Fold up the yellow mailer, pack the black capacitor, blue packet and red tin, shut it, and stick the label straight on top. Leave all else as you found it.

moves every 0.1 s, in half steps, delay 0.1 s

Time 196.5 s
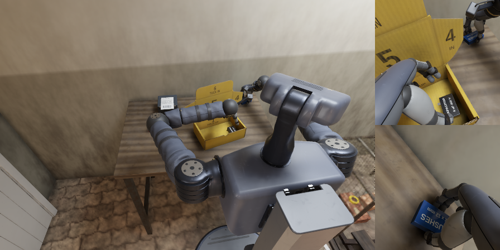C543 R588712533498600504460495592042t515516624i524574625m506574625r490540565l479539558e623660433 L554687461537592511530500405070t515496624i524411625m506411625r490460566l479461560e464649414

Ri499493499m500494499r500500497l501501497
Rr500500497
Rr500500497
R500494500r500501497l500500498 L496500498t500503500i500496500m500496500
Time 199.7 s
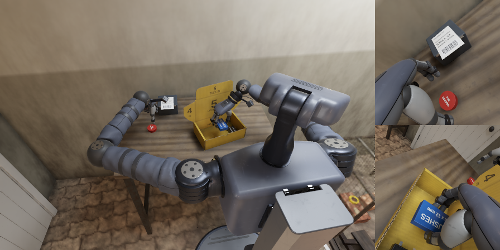C543 R536698458496600498406495466041t516517624i524573625m507573625r490543556l478542551e626666431 L446687473502600500501500400076t515499624i524407625m506407625r490460566l479461560e422641373

R500570504501500503500 L480564516
R500546500t500509499i499496500m500496499 L494558504
R501522498500500500500t500503500i500499500m500499500 L499536497502500501500
Rt500499500i500501500m500501500
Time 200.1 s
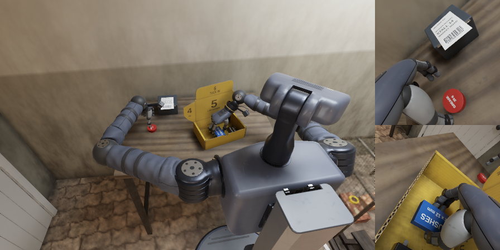C543 R535711459495600498406494466042t516517625i524573626m507574625r490543556l478542551e625672429 L442700476500600499501499400076t515499624i524407625m506407625r490460566l479461560e423645374

Rt500498500i500502500m500502500
Rt500497500i500503500m500503500
Rt500496500i500504500m500504500
Rt500494500i500508500m500508500r500498504l501498502
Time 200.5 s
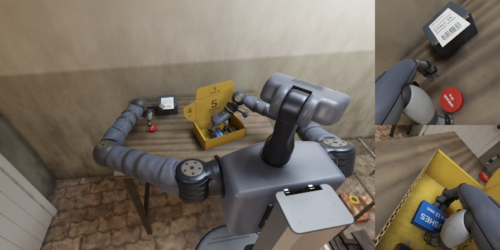C543 R535711459495600497406495466046t516515625i524576626m507576625r490543556l478542551e625671429 L442700476500600500500500400076t515499624i524407625m506407625r490460566l479461560e423645374

Rr500499504l501498505
Rt499498500r500498507l500499504
Rl500499503
Rr500500503l500500502
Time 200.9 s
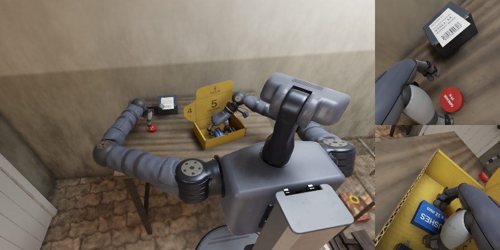C543 R535711459495600498406495466059t515509625i524583626m507584625r490541562l478540555e625671429 L442700476500600500501500400076t515499624i524407625m506407625r490460566l479461560e423645374

Rr500500502
Rr500500502l501500502 L500500500
Rr500500502
Rr500500502l500500502
Rl500500502 L500504500i500501500m500501500
L498524499
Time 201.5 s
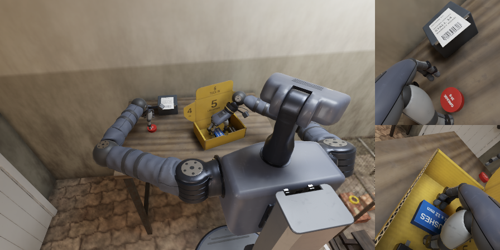C543 R535711459495600497406495466059t515510625i524583626m507584625r490540566l478539559e625671429 L442700476500600500501500400076t515499624i524407625m506407625r490460566l479461560e423645374

L496546498t500497500i500503500m500503500
L497556497t500495500i500502500e502512501
L499550497t500498500i500502500
L500528500
